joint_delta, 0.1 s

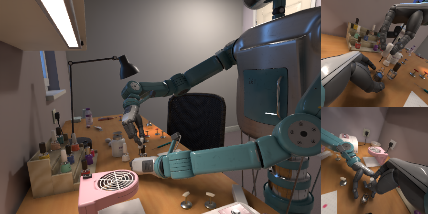R joints 67 24 -56 63 92 -64 -23, 578 -80 112, -29 29 -91, 62 78 5, 2, tips 15 34 124, 16 59 125, 7 45 62. L joints 43 4 -43 52 92 -29 -3, 572 -79 22, -15 -87 -47, -99 17 0, 31, tips 15 -15 124, 15 -78 125, 6 -44 74. Torso joints 265. Camera 668 566 339, -25 -95 -17, -96 26 -5

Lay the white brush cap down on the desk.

R494517463595394565519498t501517494i503484494m500500500 L497531498539490490533501t500500500i500500500m500500500
